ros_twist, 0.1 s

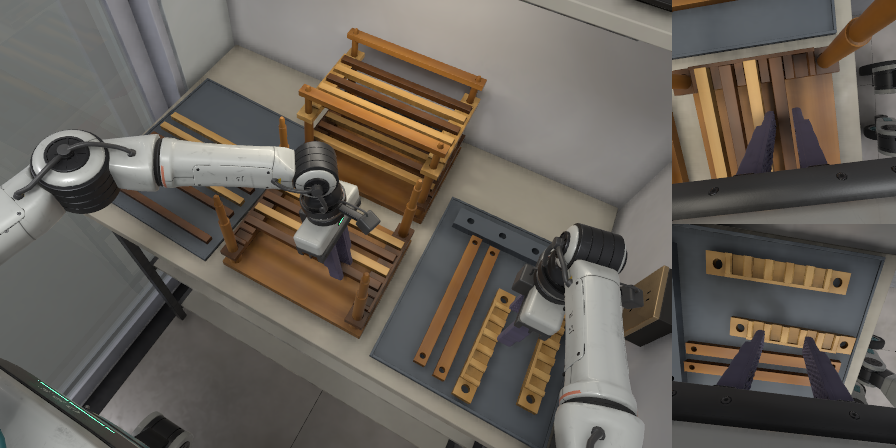R 579 -410 97, 0 0 -100, -100 1 0, 53. L 536 -102 77, 0 -21 -98, -100 0 0, 24. Base. Camera 196 -247 846, 46 22 -86, 49 -87 4

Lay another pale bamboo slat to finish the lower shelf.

right_twist: {linear: {x: 0.000, y: 0.000, z: 0.000}, angular: {x: 0.00, y: 0.00, z: 0.00}}
right_gripper: {position: 0.053}
left_twist: {linear: {x: 0.012, y: 0.049, z: 0.100}, angular: {x: 0.00, y: 0.00, z: 0.00}}
left_gripper: {position: 0.024}
cmd_vel: {linear: {x: 0.000, y: 0.000}, angular: {z: 0.00}}
